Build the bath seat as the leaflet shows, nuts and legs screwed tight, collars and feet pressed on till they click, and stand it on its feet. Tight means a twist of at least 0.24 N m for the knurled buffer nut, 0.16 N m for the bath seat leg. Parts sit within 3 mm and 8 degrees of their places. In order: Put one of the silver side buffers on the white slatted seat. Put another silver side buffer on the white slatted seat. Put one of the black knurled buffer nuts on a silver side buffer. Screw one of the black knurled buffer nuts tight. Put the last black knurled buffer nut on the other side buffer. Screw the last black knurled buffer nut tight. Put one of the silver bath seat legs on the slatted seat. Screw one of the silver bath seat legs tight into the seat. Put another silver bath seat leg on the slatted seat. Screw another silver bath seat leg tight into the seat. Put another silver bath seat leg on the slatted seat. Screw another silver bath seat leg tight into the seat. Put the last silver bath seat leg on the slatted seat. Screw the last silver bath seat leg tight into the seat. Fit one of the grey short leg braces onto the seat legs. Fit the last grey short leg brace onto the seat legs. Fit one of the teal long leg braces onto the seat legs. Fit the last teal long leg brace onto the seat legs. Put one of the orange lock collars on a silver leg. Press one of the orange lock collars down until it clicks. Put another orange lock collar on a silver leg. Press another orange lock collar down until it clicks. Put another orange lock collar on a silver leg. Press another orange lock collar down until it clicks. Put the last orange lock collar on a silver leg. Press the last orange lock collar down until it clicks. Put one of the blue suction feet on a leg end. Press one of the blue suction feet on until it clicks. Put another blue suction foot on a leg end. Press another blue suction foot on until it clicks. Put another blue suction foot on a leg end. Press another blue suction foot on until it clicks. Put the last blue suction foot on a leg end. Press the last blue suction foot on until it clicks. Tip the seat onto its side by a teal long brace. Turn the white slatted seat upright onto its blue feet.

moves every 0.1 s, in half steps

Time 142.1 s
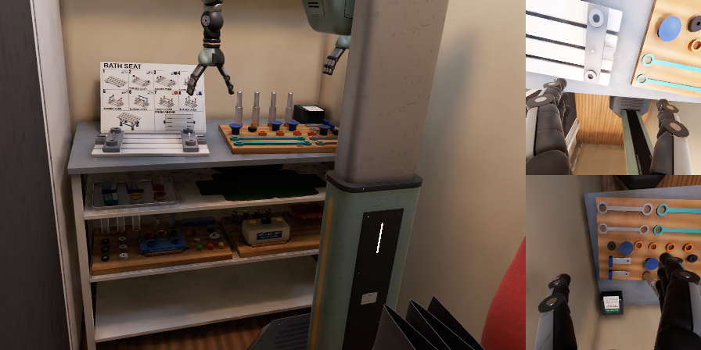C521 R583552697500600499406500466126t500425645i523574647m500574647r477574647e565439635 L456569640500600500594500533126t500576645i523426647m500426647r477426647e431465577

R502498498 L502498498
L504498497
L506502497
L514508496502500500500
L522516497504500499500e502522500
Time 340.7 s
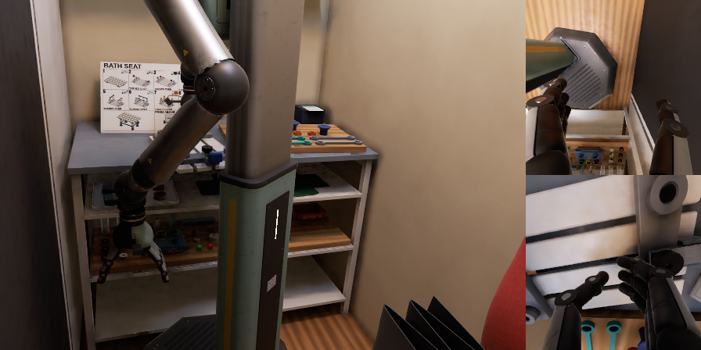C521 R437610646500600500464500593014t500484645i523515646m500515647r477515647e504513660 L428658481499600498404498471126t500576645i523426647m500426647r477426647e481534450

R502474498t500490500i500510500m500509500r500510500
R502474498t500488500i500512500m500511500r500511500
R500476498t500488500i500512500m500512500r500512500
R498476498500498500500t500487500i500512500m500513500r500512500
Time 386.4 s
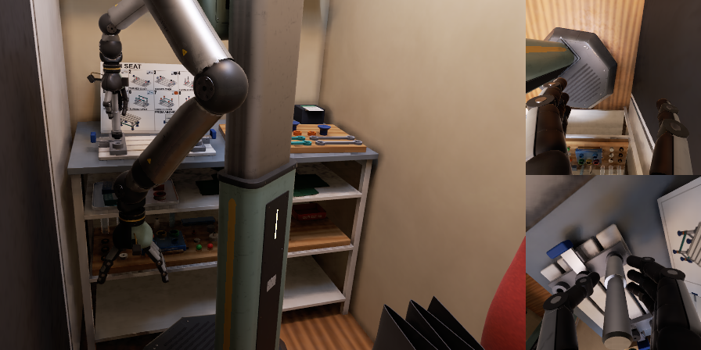C521 R368596644500600499512501599040t500471645i523528646m500528647r477528646e427477641 L427658481499600498404498471126t500576645i523426647m500426647r477426647e481534450

R510498498
hold
hold
hold
Rt500503500i500497500m500496499r500497500
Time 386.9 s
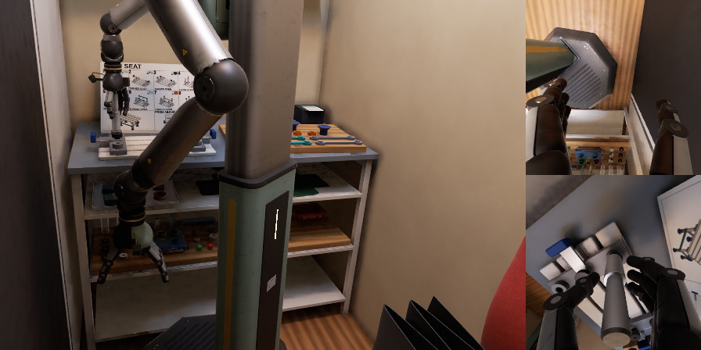C521 R369596644500600499512501599040t500471645i523528646m500528647r477528646e428477642 L427658481499600498404498471126t500576645i523426647m500426647r477426647e481534450

Rt500506500i500493500m500492499r500493500
Rt500510500i500490500m500489500r500490500
Rt500511500i500489500m500489500r500489500
Rt500500499i500501500m500501500r500501500
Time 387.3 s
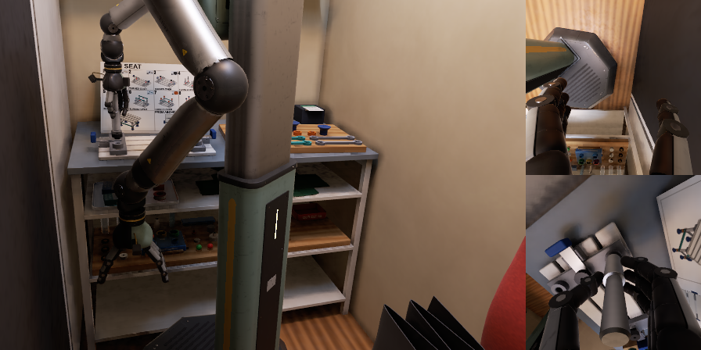C521 R369596644500600500512500599027t500478645i523518647m500522648r477518646e428477642 L427658481499600498404498471126t500576645i523426647m500426647r477426647e481534450

Rt500501499i500503500m500500499r500503500
Rt500505497i500502499m500497498r500502499
Rt500507497
R502498498500524500500t500509498i500495499m500492499r500495499e509516505
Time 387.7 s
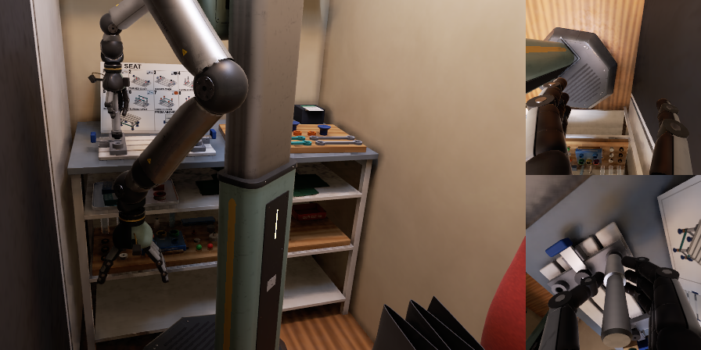C521 R369596643500600500514500599027t500479643i523520646m500524647r477520646e428477642 L427658481499600498404498471126t500576645i523426647m500426647r477426647e481534450

R502498500500568500500m500492498
R502498502500600500500t500506499m500491498e516538510
R502500502502608500500t500507498i500497499m500490497r500497499
R502500502502610500500t500508498
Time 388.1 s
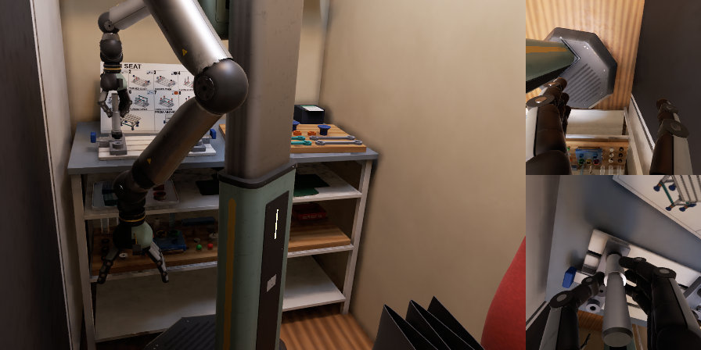C521 R368596644500600500576500564026t500480644i523516645m500524647r477516645e431484644 L427658481499600498404498471126t500576645i523426647m500426647r477426647e481534450

R503500504500608500500m500490498r500498500
R505500503500610502500i500499500
R505500503500610500500e508518501
R505500503500608500500
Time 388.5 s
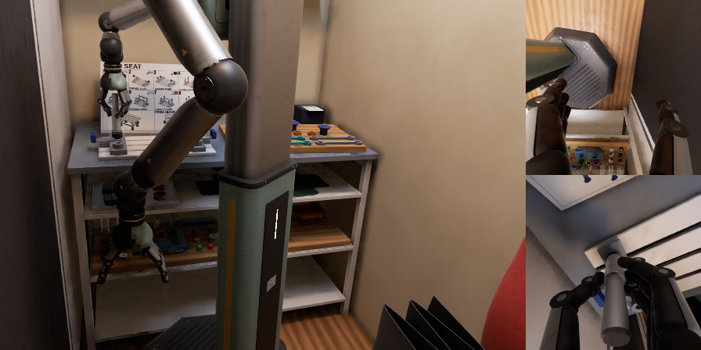C521 R368596644500600499599500486026t500480644i523515645m500523647r477515645e433489645 L427658481499600498404498471126t500576645i523426647m500426647r477426647e481534450

R504500501500608500500
R506500501500606500500
R508500501500606500500
R508500501502608500500
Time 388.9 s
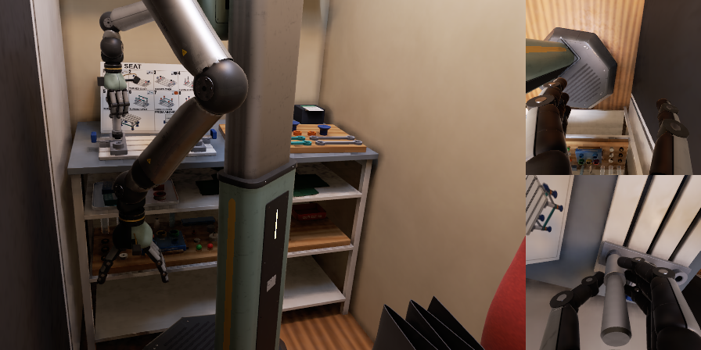C521 R368596645500600500557500418026t500480644i523515645m500523647r477515645e435494645 L427658481499600498404498471126t500576645i523426647m500426647r477426647e481534450

R508502501502610500500
R506502499500608500500t500509497i500499500m500489497r500499500
R506500497500608500500
R506502497500608500500
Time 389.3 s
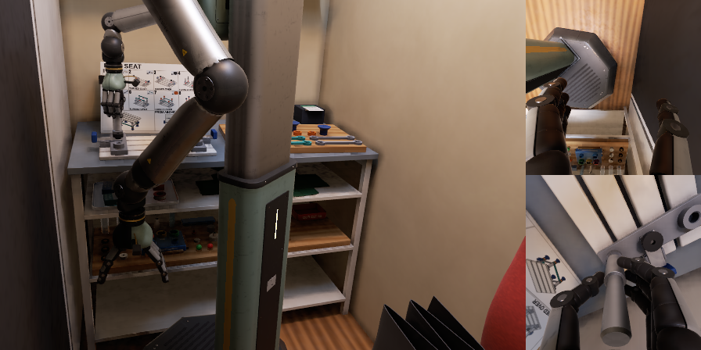C521 R369596645500600500478500402026t500480644i523514645m500523647r477514645e437499645 L427658481499600498404498471126t500576645i523426647m500426647r477426647e481534450

R507502495500606500500
R507500495500608500500
R505502493500610500500e503512495
R503500493502606502500e500500500
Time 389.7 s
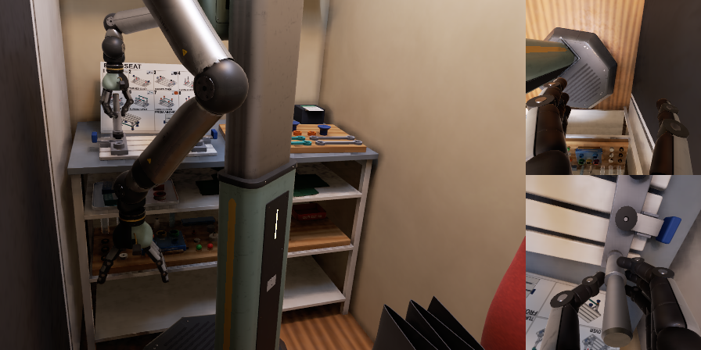C521 R370596645500600500414500450026t500480644i523514645m500524647r477514645e439502644 L427658481499600498404498471126t500576645i523426647m500426647r477426647e481534450

R503500493502608500500
R503500493500610500500e498500498
R501500494500608500500e496494499
R501500494500608500500e495498497
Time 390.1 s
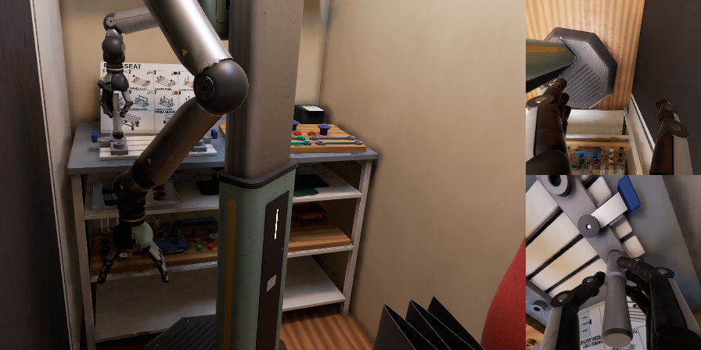C521 R370596644500600500405500530026t500481644i523514645m500524647r477514645e439502645 L427658481499600498404498471126t500576645i523426647m500426647r477426647e481534450

R499500494502608502500e497502496
R499500494502582502500
R499500496500538500500e495498497
R499500496498510500500
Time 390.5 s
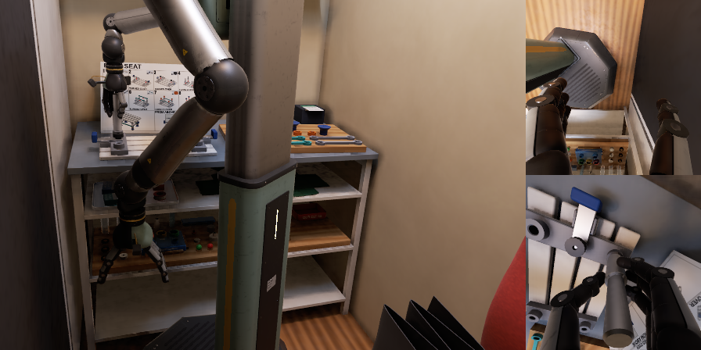C521 R370596644500600500430500571026t500481644i523514645m500524647r477514645e439502644 L428658481499600498404498471126t500576645i523426647m500426647r477426647e481534450

hold
hold
R502498498500500500500
hold
hold
hold
R502498498500500500500
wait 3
Rt500505498m500491498
Rt500501500m500497500
Rt500499500m500501500
Ri500501500r500501500
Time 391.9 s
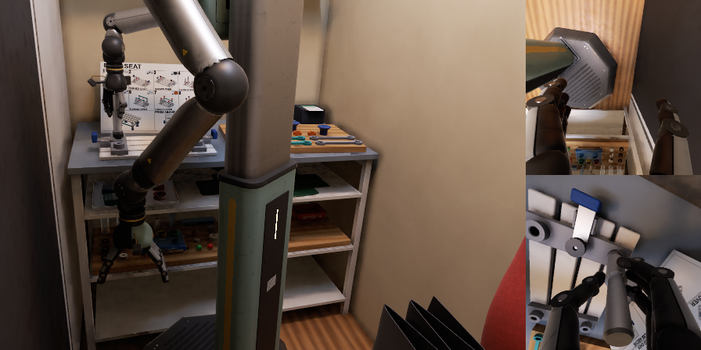C521 R370596644500600500430500571029t500480644i523514645m500526648r477514645e439502645 L428658481499600498404498471126t500576645i523426647m500426647r477426647e481534450

Rt500499500i500502500m500501500r500502500
Rt500499500
Rt500496500i500504500m500503500r500504500
R502498500t500492500i500510501m500506499r500510501
Ri500511501r500511501
Rt500494500i500509501m500502499r500509501
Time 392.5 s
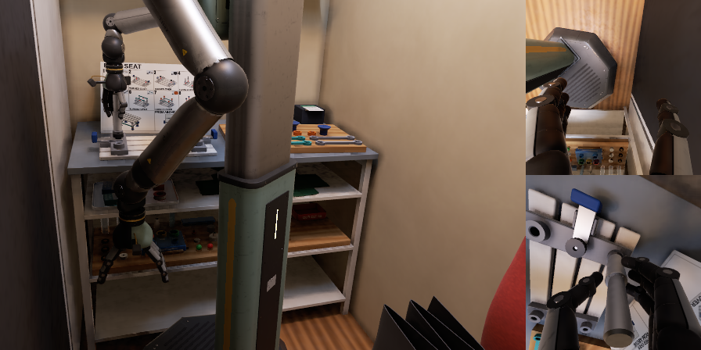C521 R370596644500600500430500571039t500474644i523522645m500531647r477522646e439502645 L427658481499600498404498471126t500576645i523426647m500426647r477426647e481534450

Rm500499500
Ri500503501m500497500r500503501
R502498500500488500500m500497500
R502500500500446500500r500501500
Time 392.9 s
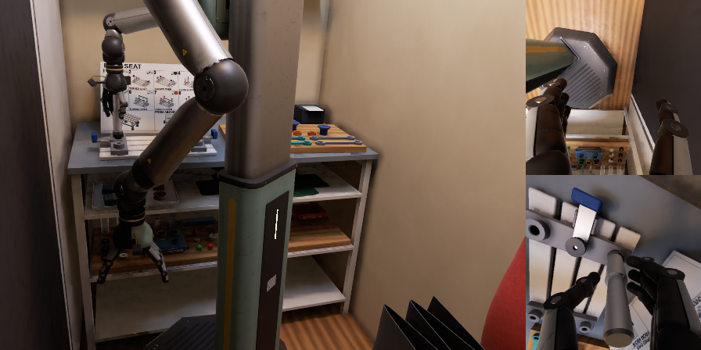C521 R370596644500600500427500569041t500471644i523527646m500529647r477527647e439502645 L427658481499600498404498471126t500576645i523426647m500426647r477426647e481534450

R500500500500404500500
R500498500500386500500
R502498500500384500500
R500498502500384500500
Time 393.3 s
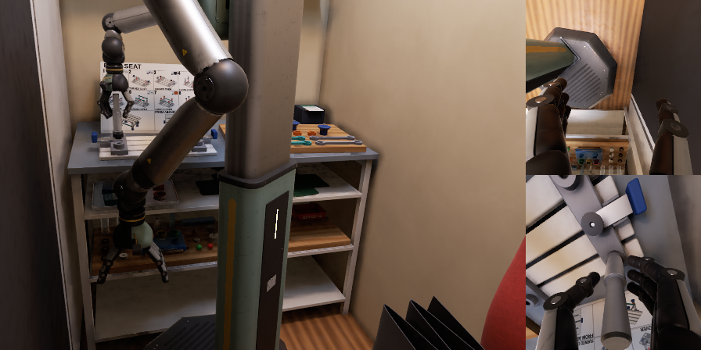C521 R370597644500600500400500497040t500471644i523528647m500529647r477528646e438499645 L427658481499600498404498471126t500576645i523426647m500426647r477426647e481534450

R500498502500386500500e488474502
R500496502500386500500
R500498502500386498500
R500498500500386498500
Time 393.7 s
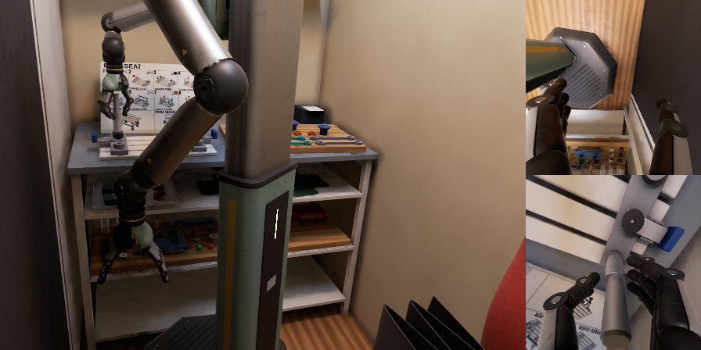C521 R369597645500600500437500422040t500471644i523528647m500529647r477528646e436493646 L427658481499600498404498471126t500576645i523426647m500426647r477426647e481534450

R498496500500384500500
R498498498500386500500e487472496
R498498498500384500500
R498496498500384500500
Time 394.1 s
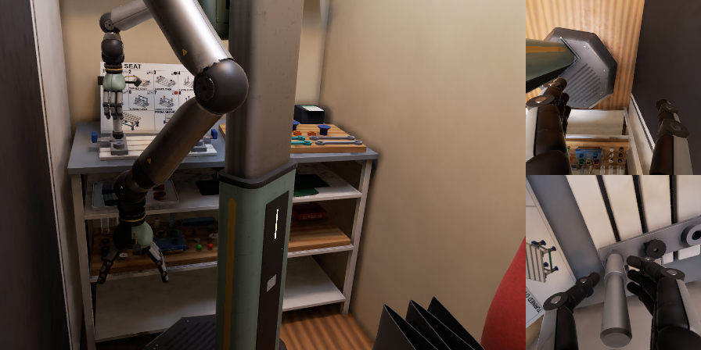C521 R369597645500600500521500402040t500471644i523528647m500529647r477528646e433488645 L427658481499600498404498471126t500576645i523426647m500426647r477426647e481534450

R498498498500386500500
R497498496500386498500
R499498496500386498500
R499498496500384500500
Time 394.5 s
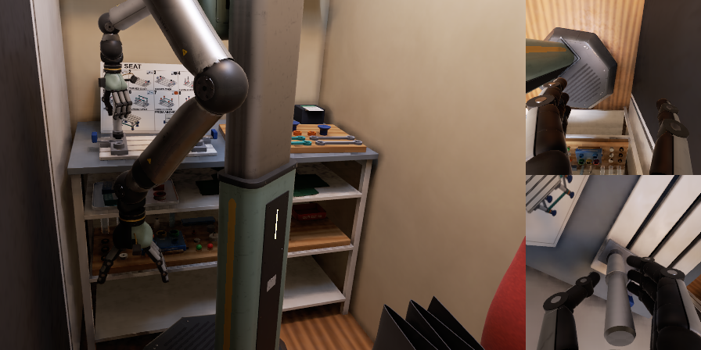C521 R368597645500600500588500452040t500471644i523528647m500529647r477528646e430482643 L427658481499600498404498471126t500576645i523426647m500426647r477426647e481534450

R501498496500384500500
R504496497500386500500e498490498
R503498495500388500500e502502502
R504500497500386500500e502504502
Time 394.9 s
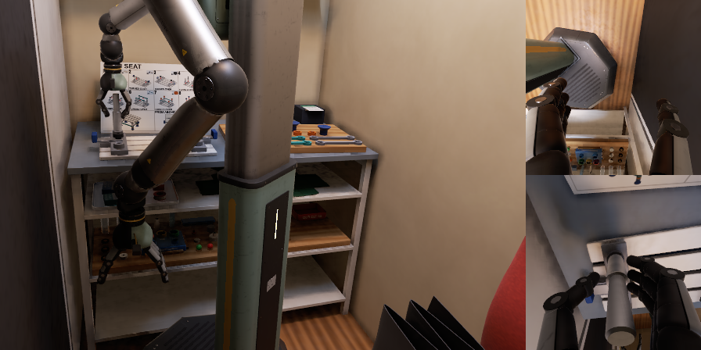C521 R368597644500600500593500536040t500471644i523528647m500529647r477528646e429480643 L427658481499600498404498471126t500576645i523426647m500426647r477426647e481534450

R502498498500384500500e500502500
R504498497500384500500e500502502
R504498497500386500500
R504498497500386500500
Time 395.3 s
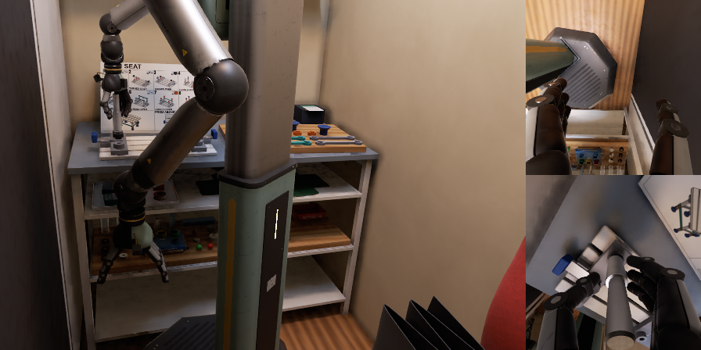C521 R369597644500600500532500595040t500471644i523528647m500529647r477528646e429479643 L427658481499600498404498471126t500576645i523426647m500426647r477426647e481534450

R504496497500396500500
R504496499500436500500
R504498499
hold
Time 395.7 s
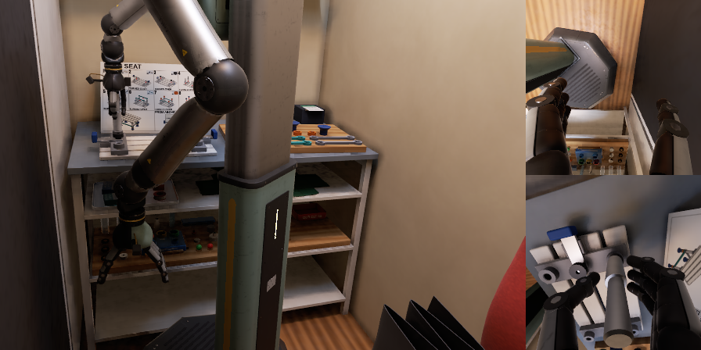C521 R369597643500600500483500599040t500471644i523528647m500529647r477528646e427475641 L427658481499600498404498471126t500576645i523426647m500426647r477426647e481534450

hold
R506498499
R508498501
hold
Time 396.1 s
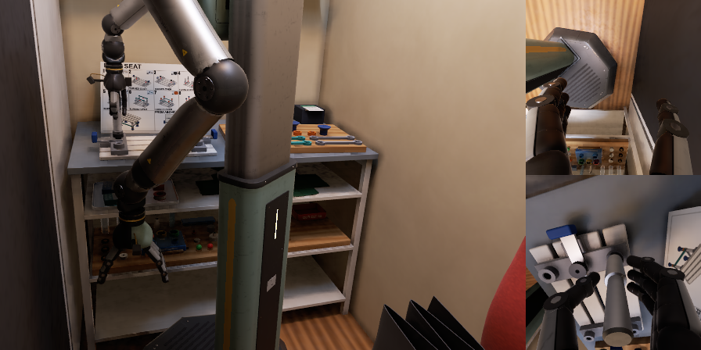C521 R370597644500600499484500599040t500471644i523528647m500529647r477528646e428474642 L427658481499600498404498471126t500576645i523426647m500426647r477426647e481534450

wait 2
Rt500503501i500497500m500496500r500497500
Rt500506501i500493500m500492500r500493500
Rt500509500i500490500m500489500r500490500
Rt500511500i500489500m500489500r500489500
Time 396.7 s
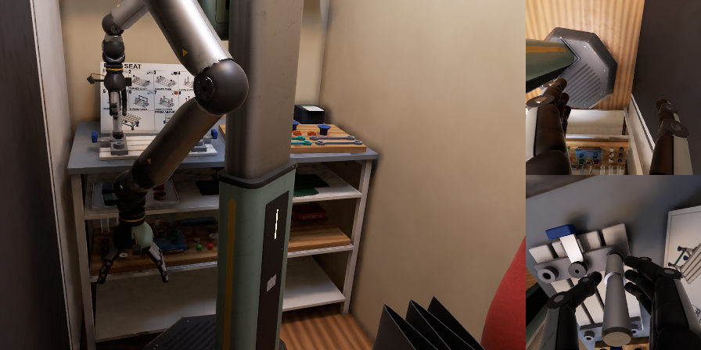C521 R370597644500600500484500599031t500475645i523522647m500524647r477522647e428474642 L427658481499600498404498471126t500576645i523426647m500426647r477426647e481534450

Rt500501499i500501500m500499499r500501500
Rt500503498i500502499m500498498r500502499
Rt500506497i500502499m500495497r500502499
Rt500507497i500499499
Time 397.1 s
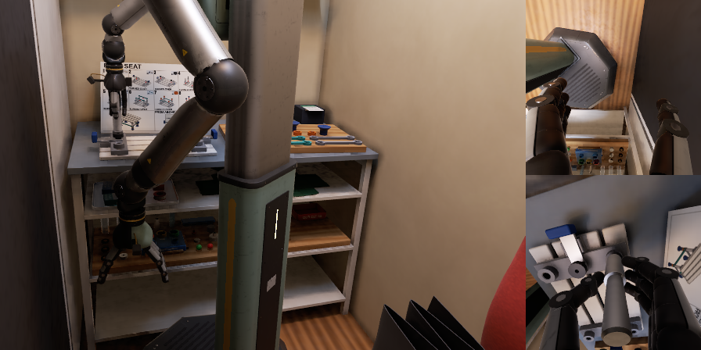C521 R370597644500600500484500599028t500479644i523521646m500524647r477520646e428475642 L427658481499600498404498471126t500576645i523426647m500426647r477426647e481534450

R502498498500526500500t500508497i500496499m500491498r500496499
R502498498500570500500i500496499
R500498500500602500500t500507498e518542513
R500498500500614500500m500490498
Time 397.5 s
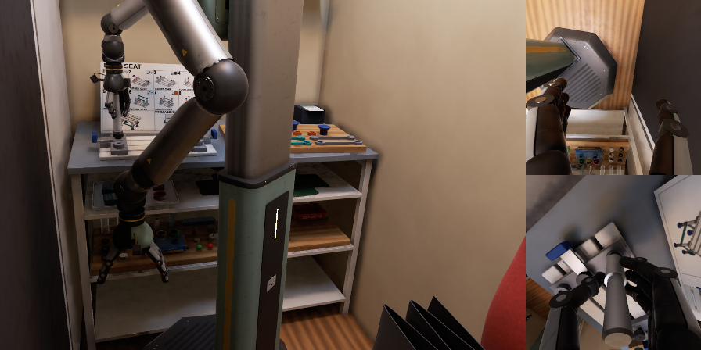C521 R369597644500600500529500596026t500480644i523517645m500524647r477517645e430479644 L427658481499600498404498471126t500576645i523426647m500426647r477426647e481534450

R500498502500614500500r500499500
R502498502500612500500i500499500r500499500
R502498502500614502500t500508498
R502500502502612500500r500499500
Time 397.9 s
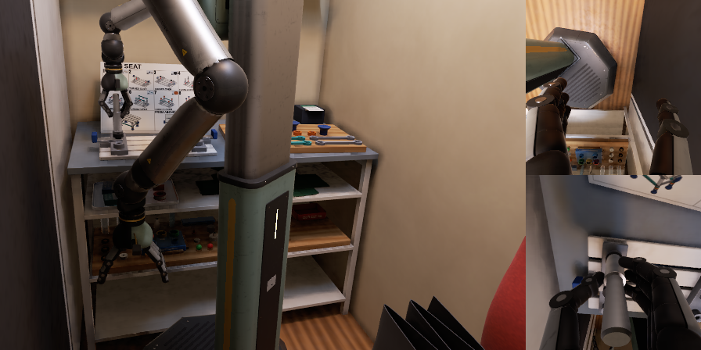C521 R369597644500600500592500540026t500479644i523516645m500523647r477516645e433486645 L427658481499600498404498471126t500576645i523426647m500426647r477426647e481534450

R502500502500614500500i500499500
R505500503500616500500
R505500503500614500500
R507500503500614500500
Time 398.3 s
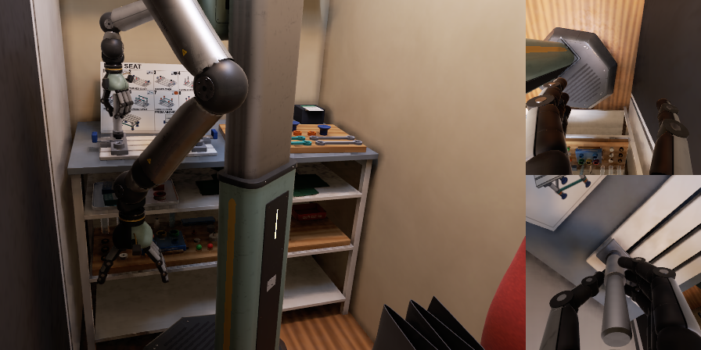C521 R369597645500600499590500456026t500480644i523515645m500523647r477516645e435492645 L427658481499600498404498471126t500576645i523426647m500426647r477426647e481534450

R506500501502614500500t500509497i500499500m500490497r500499500
R506500501502612500500
R506500499500612502500
R508500499500614502500
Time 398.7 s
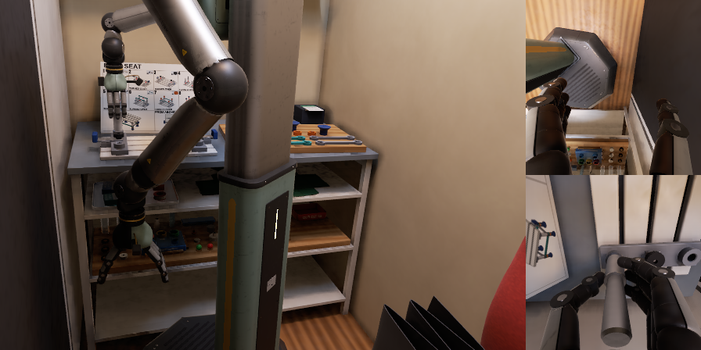C521 R369597645500600500525500403026t500480644i523515645m500523647r477515645e437497646 L427658481499600498404498471126t500576645i523426647m500426647r477426647e481534450

R508500499500612500500e506514497
R508500497500614500500
R505500495500612500500
R505500495500612500500m500488497
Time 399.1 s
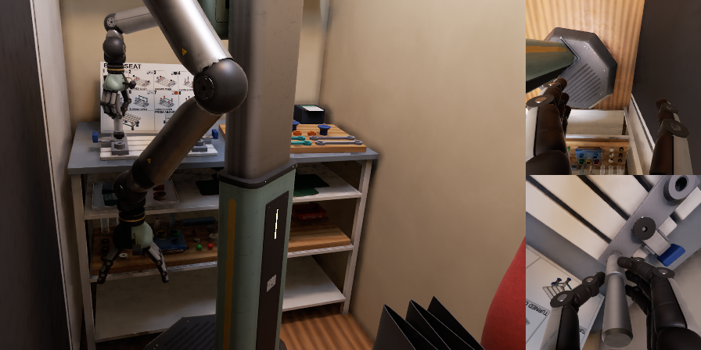C521 R370597645500600500443499418026t500480644i523514645m500524647r477515645e439501645 L427658481499600498404498471126t500576645i523426647m500426647r477426647e481534450

R505500495502614500500
R505500493502614500500
R503500493500614500500e501514494
R503500493500614500500e498502498
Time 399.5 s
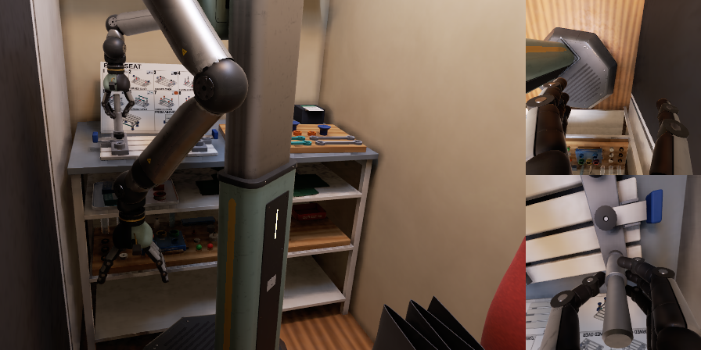C521 R370597645500600500400500491026t500481644i523514645m500524647r477515645e440505644 L427658481499600498404498471126t500576645i523426647m500426647r477426647e481534450

R501500494502612500500e498490500
R501500494502614500500e496486501
R499500496500588500500
R501498496500542500500
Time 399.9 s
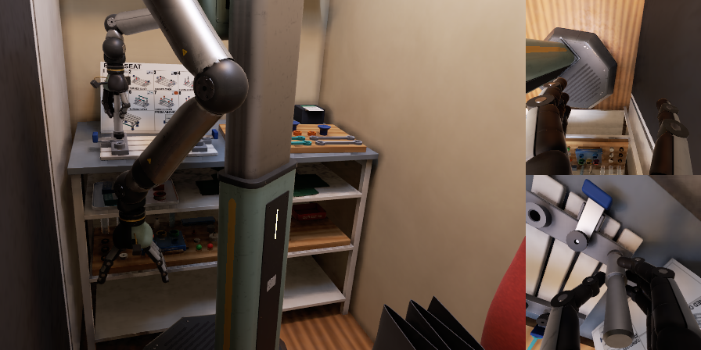C521 R370597644500600500422500563026t500481644i523514645m500524647r477515645e439504644 L427658481499600498404498471126t500576645i523426647m500426647r477426647e481534450

R502498498
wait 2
Rt500503499m500493499
Rt500499500m500499500
Ri500501500m500501500r500501500
R502500498
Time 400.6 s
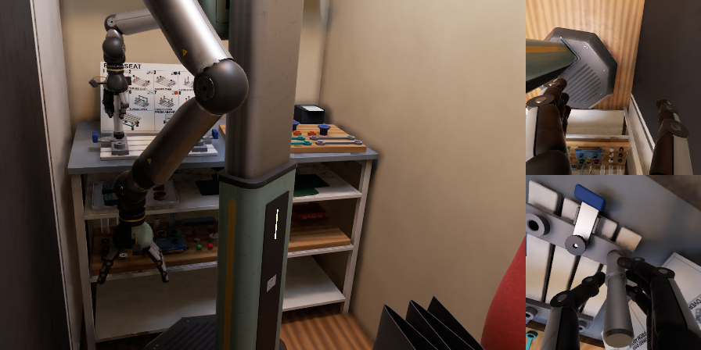C521 R370597644500600500426500567028t500480644i523514645m500526648r477515645e440504644 L427658481499600498404498471126t500576645i523426647m500426647r477426647e481534450

Rt500499500i500502500m500501500r500502500
Ri500502500m500501500r500502500
Rt500494500i500506500m500505499r500506500
Rt500492500i500510501m500506499r500510501
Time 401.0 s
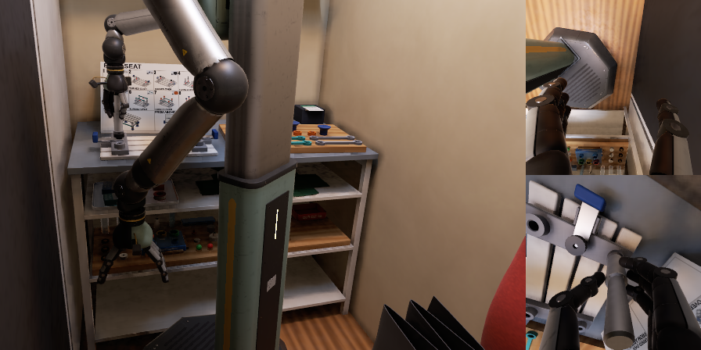C521 R370597644500600500426500567034t500477644i523518645m500529647r477519645e439504644 L427658481499600498404498471126t500576645i523426647m500426647r477426647e481534450

Ri500510501m500504499r500510501
Rm500500499r500507501
Rt500497501i500504501m500498500r500504501
Rm500497500
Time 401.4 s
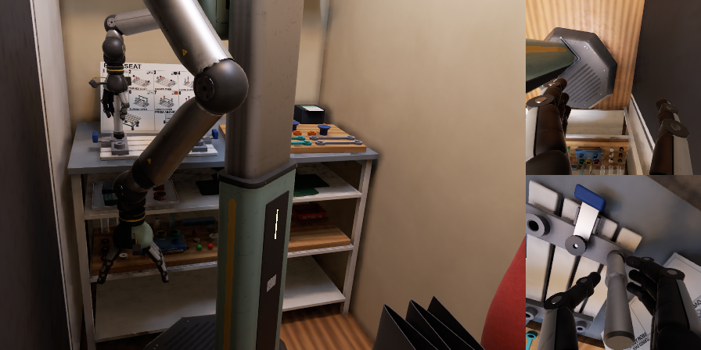C521 R370597644500600500426500567041t500471644i523527646m500530646r477527646e439504644 L427658481499600498404498471126t500576645i523426647m500426647r477426647e481534450

R502498500500476502500e497482509
R502498500500432500500i500501500m500498500
R502496502500400500500
R502496502498394500500e493476505
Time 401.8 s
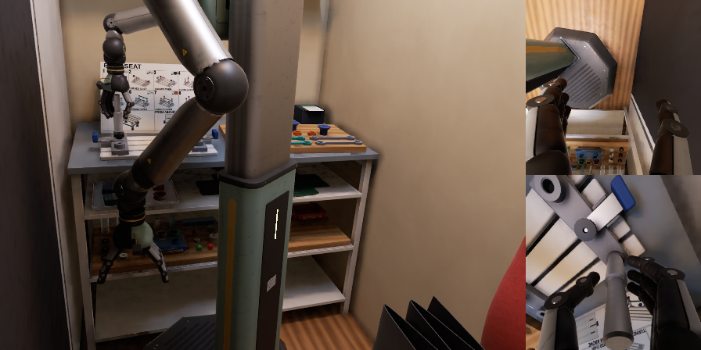C521 R371597644500600500402500518040t500471645i523528646m500528646r477527647e439500646 L427658481499600498404498471126t500576645i523426647m500426647r477426647e481534450

R503498504498394500500
R500498502500394500500
R502498502500392500500
R500496502500390500500
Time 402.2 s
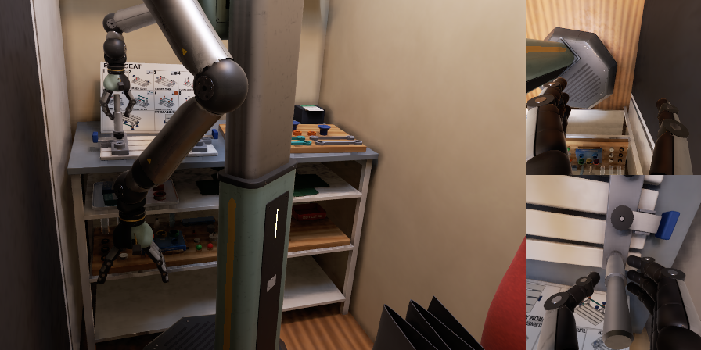C521 R371597645500600500419500441040t500471645i523528646m500528646r477527647e438495647 L427658481499600498404498471126t500576645i523426647m500426647r477426647e481534450

R499496504500392500500e486472498
R498498500500392500500
R498498500500392500500
R498498500500390500500
